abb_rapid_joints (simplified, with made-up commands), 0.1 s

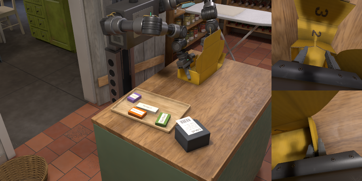R joints 105 10 -115 106 -66 -16 4, 561 -84 42, 42 1 -91, 0 -100 -1, 10. L joints 110 18 -115 92 -67 17 72, 561 145 85, 3 -5 -100, 100 -4 3, 59. Torso joints 690. Base. Camera 1315 -1428 920, -56 63 -54, 76 65 -4
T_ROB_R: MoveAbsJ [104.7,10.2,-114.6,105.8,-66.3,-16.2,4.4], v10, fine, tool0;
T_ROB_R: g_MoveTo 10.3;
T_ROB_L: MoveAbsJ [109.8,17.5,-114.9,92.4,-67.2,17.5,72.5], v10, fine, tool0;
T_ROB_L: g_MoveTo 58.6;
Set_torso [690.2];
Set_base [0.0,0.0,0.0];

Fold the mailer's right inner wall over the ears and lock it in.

T_ROB_R: MoveAbsJ [104.4,9.7,-115.8,104.4,-65.4,-15.3,3.6], v60, fine, tool0;
T_ROB_R: g_MoveTo 7.9;
T_ROB_L: MoveAbsJ [108.7,17.3,-115.5,91.6,-66.9,17.6,71.8], v80, fine, tool0;
T_ROB_L: g_MoveTo 59.0;
Set_torso [689.4];
Set_base [0.1,0.0,0.0];
